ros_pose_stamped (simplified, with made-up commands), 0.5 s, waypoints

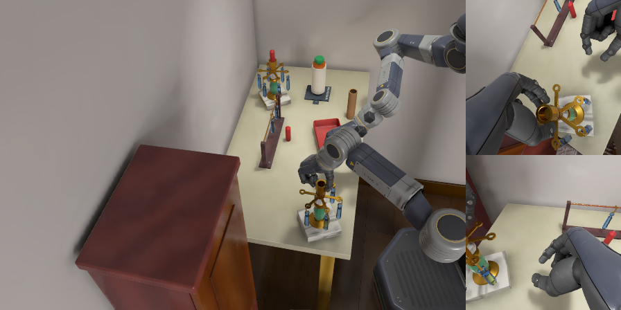R 473 -101 142, 26 51 -82, 89 -46 0, 9, tips 15 30 125, 16 64 126, 6 43 74, -10 40 66, -22 39 59. L 540 40 205, -13 16 -98, -62 76 21, 31, tips 15 -24 124, 23 -70 125, 6 -69 125, -10 -40 66, -21 -39 59. Base. Camera 724 829 1215, 5 -68 -73, -99 5 -11
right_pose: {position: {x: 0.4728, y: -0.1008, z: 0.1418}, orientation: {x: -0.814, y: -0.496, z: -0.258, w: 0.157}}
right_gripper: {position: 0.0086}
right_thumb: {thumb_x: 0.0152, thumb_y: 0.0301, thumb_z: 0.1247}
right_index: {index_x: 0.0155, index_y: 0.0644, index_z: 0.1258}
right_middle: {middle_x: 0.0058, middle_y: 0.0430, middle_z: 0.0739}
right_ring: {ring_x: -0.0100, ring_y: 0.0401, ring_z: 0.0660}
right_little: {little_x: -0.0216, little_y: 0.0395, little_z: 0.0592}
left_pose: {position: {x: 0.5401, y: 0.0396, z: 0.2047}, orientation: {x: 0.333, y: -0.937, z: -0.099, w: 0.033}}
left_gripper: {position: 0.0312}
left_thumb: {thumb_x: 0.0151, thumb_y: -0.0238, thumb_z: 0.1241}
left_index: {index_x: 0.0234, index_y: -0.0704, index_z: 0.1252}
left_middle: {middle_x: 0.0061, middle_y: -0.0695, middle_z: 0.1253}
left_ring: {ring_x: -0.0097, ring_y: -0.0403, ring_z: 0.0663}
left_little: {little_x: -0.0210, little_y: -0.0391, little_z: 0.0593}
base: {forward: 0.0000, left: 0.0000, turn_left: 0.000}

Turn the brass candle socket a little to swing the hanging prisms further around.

right_pose: {position: {x: 0.4729, y: -0.1010, z: 0.1418}, orientation: {x: -0.814, y: -0.495, z: -0.259, w: 0.158}}
right_gripper: {position: 0.0088}
right_thumb: {thumb_x: 0.0154, thumb_y: 0.0299, thumb_z: 0.1247}
right_index: {index_x: 0.0150, index_y: 0.0639, index_z: 0.1258}
right_middle: {middle_x: 0.0057, middle_y: 0.0431, middle_z: 0.0741}
right_ring: {ring_x: -0.0100, ring_y: 0.0400, ring_z: 0.0660}
right_little: {little_x: -0.0213, little_y: 0.0390, little_z: 0.0594}
left_pose: {position: {x: 0.5401, y: 0.0396, z: 0.2049}, orientation: {x: 0.328, y: -0.939, z: -0.098, w: 0.036}}
left_gripper: {position: 0.0096}
left_thumb: {thumb_x: 0.0194, thumb_y: -0.0655, thumb_z: 0.1060}
left_index: {index_x: 0.0215, index_y: -0.0505, index_z: 0.1195}
left_middle: {middle_x: 0.0052, middle_y: -0.0505, middle_z: 0.1172}
left_ring: {ring_x: -0.0097, ring_y: -0.0404, ring_z: 0.0621}
left_little: {little_x: -0.0210, little_y: -0.0391, little_z: 0.0562}
base: {forward: 0.0005, left: -0.0002, turn_left: 0.000}
